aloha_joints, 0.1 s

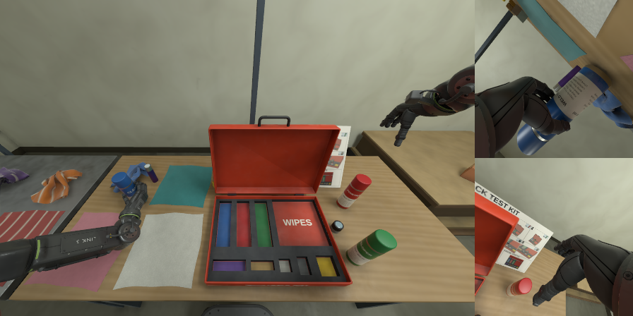R joints 143 75 -128 100 -99 73 -140, 517 -441 392, 0 0 -100, 95 -30 0, 81, tips 13 -10 103, 18 89 104, 3 90 105, -11 90 102, -24 88 86. L joints 53 66 -107 96 -53 -69 52, 525 439 99, 64 77 0, -77 64 1, 45, tips 15 -9 105, 17 -67 105, 3 -67 105, -10 -66 102, -23 -62 92. Torso joints 774. Base. Head 0 43. Camera 136 0 650, 73 0 -68, 0 -100 0
[0.924, 1.153, -1.872, 1.668, -0.926, -1.199, 0.901, 0.56, 0.015, -0.009, 0.105, 0.017, -0.067, 0.105, 0.003, -0.067, 0.105, -0.010, -0.066, 0.102, -0.023, -0.062, 0.092, 2.502, 1.317, -2.236, 1.742, -1.733, 1.269, -2.444, 1.00, 0.013, -0.010, 0.103, 0.018, 0.089, 0.104, 0.003, 0.090, 0.105, -0.011, 0.090, 0.102, -0.024, 0.088, 0.086, 0.774, 0.000, 0.000, 0.000, 0.000, 0.751]

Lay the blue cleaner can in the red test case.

[0.974, 1.242, -1.844, 1.812, -0.887, -1.162, 0.815, 0.37, 0.016, -0.046, 0.093, 0.017, -0.045, 0.100, 0.003, -0.055, 0.102, -0.010, -0.061, 0.101, -0.023, -0.061, 0.092, 2.504, 1.320, -2.235, 1.744, -1.734, 1.271, -2.445, 1.00, 0.013, -0.010, 0.103, 0.018, 0.089, 0.104, 0.003, 0.090, 0.105, -0.011, 0.090, 0.102, -0.024, 0.088, 0.086, 0.774, 0.000, 0.000, 0.000, -0.002, 0.750]
